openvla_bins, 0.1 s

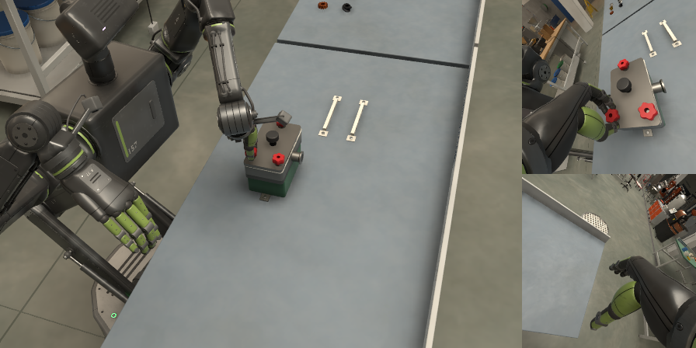R -228 86 966, 7 69 72, 88 31 -38, 96, tips 15 -12 123, 21 106 124, 4 106 125, -13 107 122, -28 104 102. L -26 -57 1386, 8 69 72, 3 72 -69, 22, tips 16 -28 124, 25 -65 126, 5 -65 124, -10 -43 56, -22 -42 51. Base. Camera 1092, -7 -69 -72

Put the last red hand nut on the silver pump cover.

128 128 128 128 128 128 255 128 128 128 128 128 128 128 128 128 128 128 128 128 128 128 128 128 128 130 135 136 18 128 128 128 128 128 128 128 128 128 128 128 128 128 128 128 128 128 128
